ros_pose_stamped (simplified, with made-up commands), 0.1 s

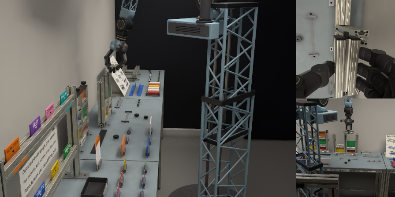R 642 236 1135, 20 19 -96, 70 66 27, 32, tips 0 -29 175, 30 27 178, 0 27 178, -30 26 178. Base. Camera -1246 1716 1621, 70 -66 -28, -69 -73 1
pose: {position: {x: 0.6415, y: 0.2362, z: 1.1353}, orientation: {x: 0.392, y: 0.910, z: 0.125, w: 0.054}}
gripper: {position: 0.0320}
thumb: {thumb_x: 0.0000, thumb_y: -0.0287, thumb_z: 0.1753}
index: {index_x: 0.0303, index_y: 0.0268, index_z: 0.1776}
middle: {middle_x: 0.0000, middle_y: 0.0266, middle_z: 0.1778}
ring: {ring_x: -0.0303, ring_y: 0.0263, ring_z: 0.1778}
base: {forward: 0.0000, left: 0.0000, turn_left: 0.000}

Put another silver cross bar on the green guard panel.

pose: {position: {x: 0.6550, y: 0.2368, z: 1.1361}, orientation: {x: 0.393, y: 0.910, z: 0.124, w: 0.052}}
gripper: {position: 0.0172}
thumb: {thumb_x: 0.0000, thumb_y: 0.0008, thumb_z: 0.1625}
index: {index_x: 0.0303, index_y: 0.0102, index_z: 0.1726}
middle: {middle_x: 0.0000, middle_y: 0.0099, middle_z: 0.1729}
ring: {ring_x: -0.0303, ring_y: 0.0097, ring_z: 0.1730}
